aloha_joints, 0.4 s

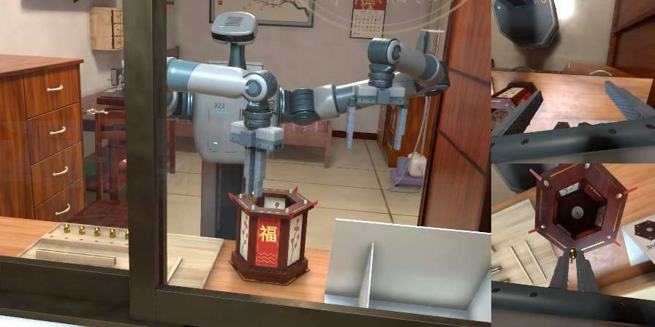R joints 111 7 -101 74 -68 88 -74, 650 31 241, 0 0 -100, 66 75 0, 14. L joints 132 64 -105 116 -64 103 -128, 463 378 322, 0 0 -100, 0 100 0, 128. Torso joints 641. Base. Camera 1818 -69 655, -96 6 -28, 5 100 4
[2.307, 1.125, -1.836, 2.017, -1.117, 1.801, -2.239, 1.00, 1.929, 0.128, -1.758, 1.296, -1.193, 1.539, -1.296, 0.11, 0.641, 0.000, 0.000, 0.000]

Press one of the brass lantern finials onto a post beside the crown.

[2.305, 1.126, -1.836, 2.017, -1.118, 1.800, -2.240, 1.00, 1.925, 0.129, -1.771, 1.305, -1.194, 1.521, -1.293, 0.00, 0.641, 0.000, 0.000, 0.000]
